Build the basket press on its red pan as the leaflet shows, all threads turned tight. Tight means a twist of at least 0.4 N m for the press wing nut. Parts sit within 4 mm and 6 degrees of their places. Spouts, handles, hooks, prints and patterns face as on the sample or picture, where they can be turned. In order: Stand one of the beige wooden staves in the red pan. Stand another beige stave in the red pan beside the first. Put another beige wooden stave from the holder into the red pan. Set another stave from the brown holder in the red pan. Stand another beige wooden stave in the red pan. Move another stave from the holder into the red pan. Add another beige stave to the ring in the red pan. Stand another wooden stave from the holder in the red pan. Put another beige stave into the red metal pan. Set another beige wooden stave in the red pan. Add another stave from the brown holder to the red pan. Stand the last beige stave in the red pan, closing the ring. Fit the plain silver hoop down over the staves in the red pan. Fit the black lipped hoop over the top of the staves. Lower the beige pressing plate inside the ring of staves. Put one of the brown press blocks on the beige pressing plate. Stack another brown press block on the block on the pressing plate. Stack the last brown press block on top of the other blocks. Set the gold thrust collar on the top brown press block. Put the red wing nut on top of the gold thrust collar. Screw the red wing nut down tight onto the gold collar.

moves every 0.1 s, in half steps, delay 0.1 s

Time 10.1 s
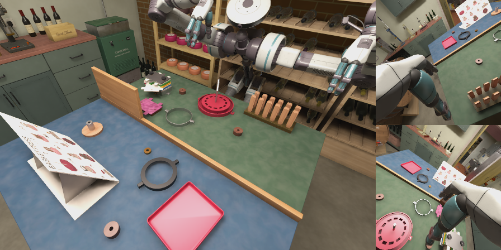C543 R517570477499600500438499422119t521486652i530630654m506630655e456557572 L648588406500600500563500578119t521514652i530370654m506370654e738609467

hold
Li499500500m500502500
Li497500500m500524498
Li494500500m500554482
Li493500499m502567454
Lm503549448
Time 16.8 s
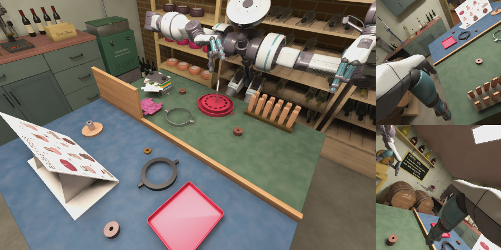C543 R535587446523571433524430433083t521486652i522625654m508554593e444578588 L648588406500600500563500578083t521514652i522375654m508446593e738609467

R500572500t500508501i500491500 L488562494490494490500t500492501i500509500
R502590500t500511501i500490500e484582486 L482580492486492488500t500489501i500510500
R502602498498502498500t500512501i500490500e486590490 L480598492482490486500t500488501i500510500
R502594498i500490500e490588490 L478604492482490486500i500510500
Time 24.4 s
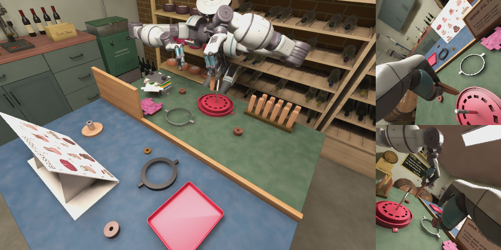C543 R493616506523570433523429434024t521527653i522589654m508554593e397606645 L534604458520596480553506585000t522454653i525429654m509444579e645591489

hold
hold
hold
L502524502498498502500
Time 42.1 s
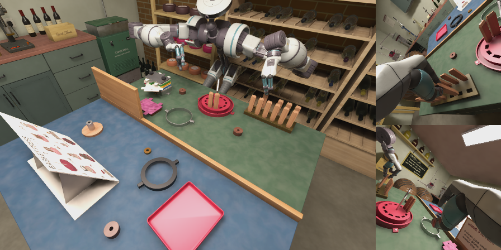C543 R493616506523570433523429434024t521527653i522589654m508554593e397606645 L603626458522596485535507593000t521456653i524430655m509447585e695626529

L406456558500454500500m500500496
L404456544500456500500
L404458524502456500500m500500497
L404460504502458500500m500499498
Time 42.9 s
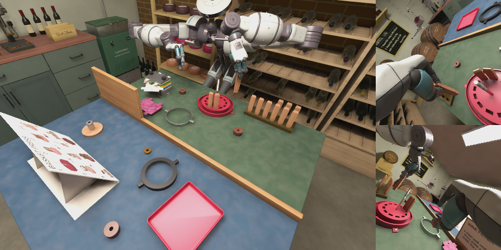C543 R493616506523570433523429434024t521527653i522589654m508554593e397606645 L564610463527596502474506596000t521456652i524430655m509444579e656570501

L414464456500464500500e378370504
L436470466498472500500e402396514
L458480476498482500500e432430514
L482490486498492502500e468464510
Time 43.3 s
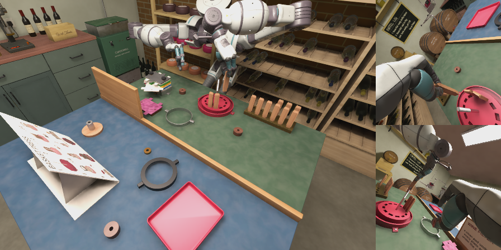C543 R493616506523570433523429434024t521527653i522589654m508554593e397606645 L550604456527596508454506589000t521456652i524430655m509444579e635548503

hold
hold
hold
hold
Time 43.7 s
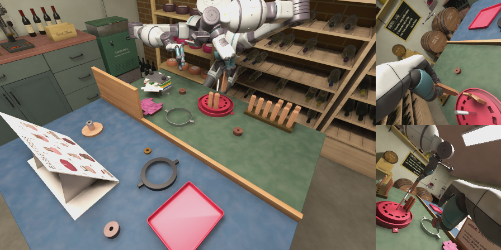C543 R493616506523570433523429434024t521527653i522589654m508554593e397606645 L549604455526596507453506588000t521456652i524430655m509444579e634546503

L500524502498496498500e492490504
L500550504496492496500e482478510
L500574504e476472512
L500586500e482488502
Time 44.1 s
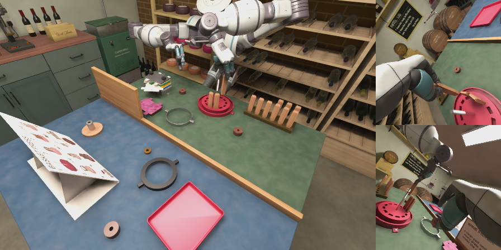C543 R493616506523570433523429434024t521527653i522589654m508554593e397606645 L549613456528596507450508586000t521456652i524430655m509444579e631543505

L502588500e488510488
L502582500
L500558500
L500536500
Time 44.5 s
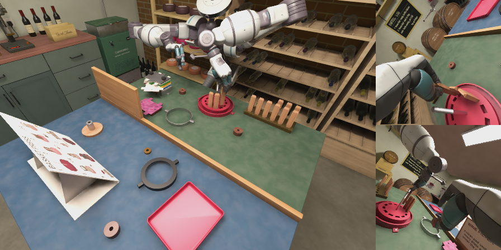C543 R493616506523570433523429434024t521527653i522589654m508554593e397606645 L550629456528596507450508586000t521456652i524430655m509444579e629546502

L500522502
L500518500
L500510500
hold
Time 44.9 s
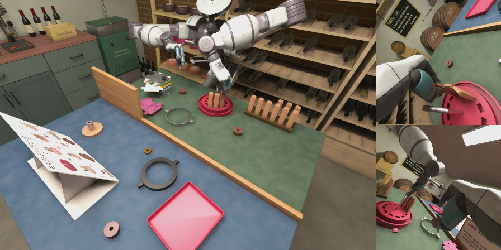C543 R493616506523570433523429434024t521527653i522589654m508554593e397606645 L550633456528596507450508586000t521456652i524430655m509444579e628547501

L500500500
hold
Lt503479493i504521492
L500504500t505468487i506532485
L500510500t505467486i506533484
L500514500t505466485i506534483
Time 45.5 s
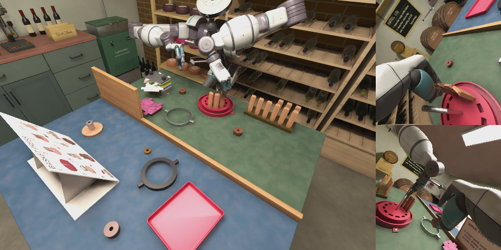C543 R493616506523570433523429434024t521527653i522589654m508554593e397606645 L550633456527596507450508586000t521455653i525431655m509444579e628547501

L500514500
L500512500
L500512500
L500512500
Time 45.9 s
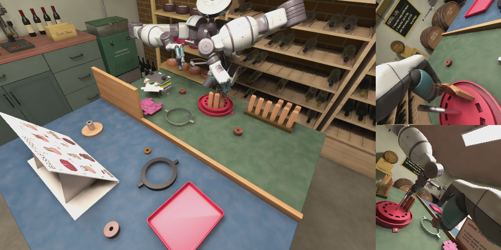C543 R493616506523570433523429434024t521527653i522589654m508554593e397606645 L550636456527596507450508586000t521455652i524431655m509444579e628548500

L500514500
L500510500
L500508500
L500510500
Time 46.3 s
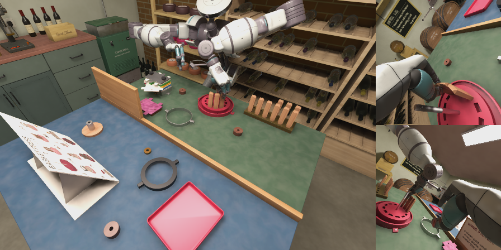C543 R493616506523570433523429434024t521527653i522589654m508554593e397606645 L550637456527596507450508586000t520455652i524431655m509444579e627548500

L500512500
L502514500
L500502498
hold
hold
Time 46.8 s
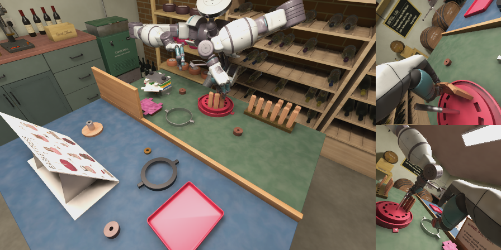C543 R493616506523570433523429434024t521527653i522589654m508554593e397606645 L549637456527596507450508586000t520455652i524431655m509444579e627548500

hold
hold
hold
L502502500t504481493i504520492
L502500500t500498500i500502500
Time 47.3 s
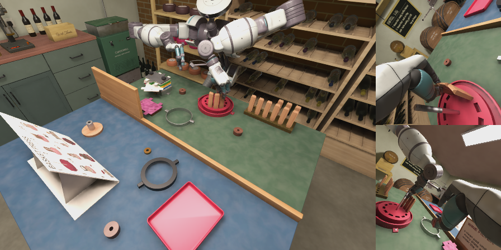C543 R493616506523570433523429434024t521527653i522589654m508554593e397606645 L549637456527596507450508586000t520455652i524431655m509444579e627548500

Lt500501500i499500500
Li499500500
Lt500500499i500500499
L500496500t500500499i500499499
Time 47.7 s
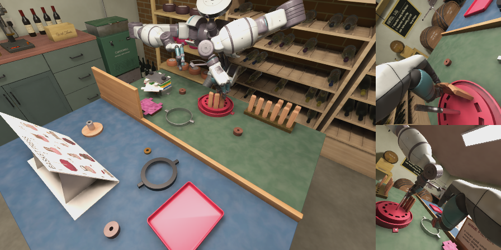C543 R493616506523570433523429434024t521527653i522589654m508554593e397606645 L550637456527596507450508586001t520457653i524429655m509444579e627548500

L500478500t500503499i499496499
L504454500500502500500t501506500i499492499m500501506
L524430496500510500500i499493500m500501505
L552420492500520500500t501503501i499496501m500501509
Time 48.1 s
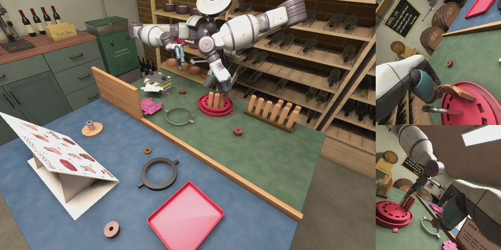C543 R493616506524570433523429434024t521527653i522589654m508554593e397606645 L551629456528596506453508588008t521462652i523422654m509445583e631546503

L586442486500534500500t501500501m500500505
L608476482500542500500i500501500m499499505e658574534
L608500480502544500500m499500503
L596504480502540500500m500500503
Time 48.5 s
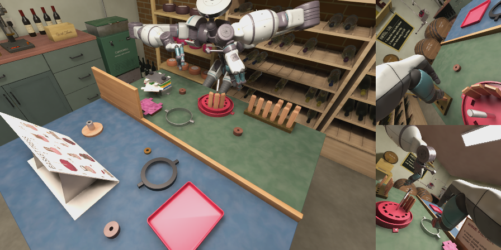C543 R493616506524570433523429434024t521527653i522589654m508554593e397606645 L571621452528596499478507597009t521463653i523422655m508445589e661558510

L586502484500536500500m500500503
L580502486500532498500
L572504488500530498500m500500502
L568504488500528498500
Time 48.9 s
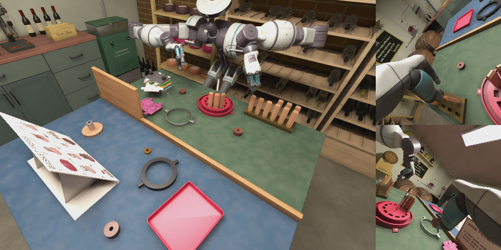C543 R493616506524570433523429434024t521527653i522589654m508554593e397606645 L587621449526596492502508600009t521462653i523422655m508445592e682586516

L564504488500528498500
L568504486502528498500e522678512
L574504486502532498500e512662522
L584504486502532498500e518632538
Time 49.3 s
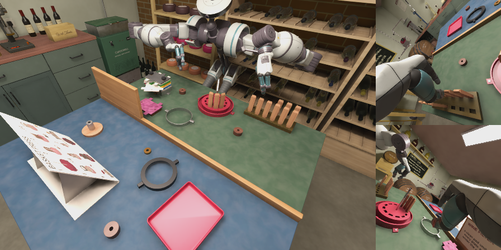C543 R493616506523570433523429434024t521527653i522589654m508554593e397606645 L601621446524596487524508597009t521462653i523422655m509445593e688622519

L592504484500536498500e514612544
L602504482500540498500e508606546
L592514482500538498500
L560530488502524498500
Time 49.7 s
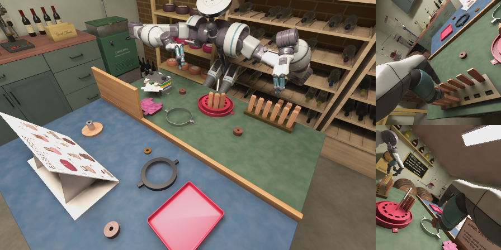C543 R493616506523570433523429434024t521527653i522589654m508554593e397606645 L620622442519596480549508587009t521462653i523422655m509445593e690645528

L524532494502512498500
L504518498
hold
L500498502
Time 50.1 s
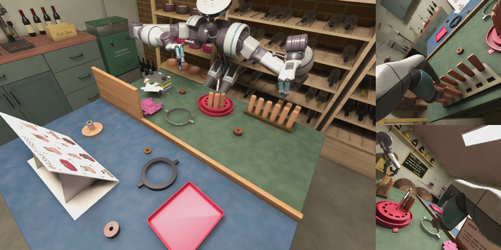C543 R493616506523570433523429434024t521527653i522589654m508554593e397606645 L623627441519596480554507584009t521462653i523422655m509445593e690650531

hold
L500506500
L498518500
L498530502498498500500
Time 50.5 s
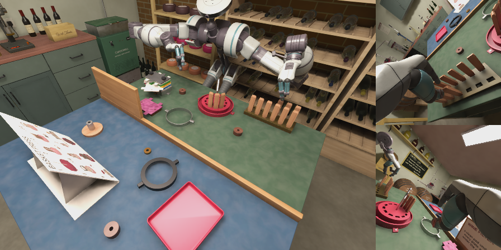C543 R493616506523570433523429434024t521527653i522589654m508554593e397606645 L624628441519596480553507584009t521462653i523422655m509445593e690651531

L498534502
L498534500500500500500t500497500i500502500
L500530500t500495500i501504500
L500524500t500495500
